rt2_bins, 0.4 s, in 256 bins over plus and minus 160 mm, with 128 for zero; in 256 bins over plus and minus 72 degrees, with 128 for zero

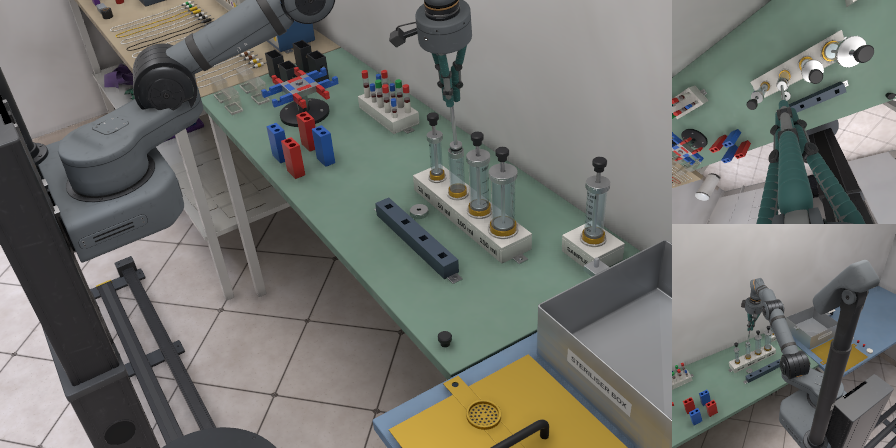R 728 -47 295, 12 11 -99, 25 -97 -8, 6. Base. Camera -45 -1207 1069, 31 74 -60, 87 -47 -13

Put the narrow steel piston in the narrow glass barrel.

0 125 126 125 129 128 128 255 128 128 128
